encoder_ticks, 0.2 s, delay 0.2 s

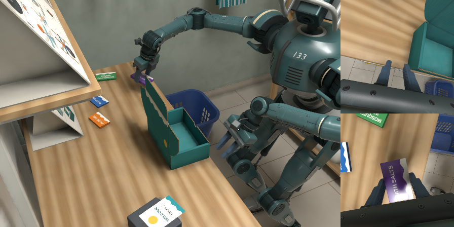R joints 87 53 -83 83 -110 93 -85, 555 -389 935, 17 -26 -95, -91 -41 -5, 54. L joints 108 52 -111 125 -117 62 -95, 480 164 946, 56 -14 -82, 1 -99 17, 28. Torso joints 344. Base. Camera 996 892 1840, -31 -70 -64, -91 42 -2
3036,2655,1106,2995,794,3109,1080,54,3275,2644,788,3471,711,2751,971,28,344,0,0,2048

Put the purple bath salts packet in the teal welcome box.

3011,2871,1115,3379,732,2947,853,48,3275,2644,788,3471,711,2751,971,28,344,0,0,2048
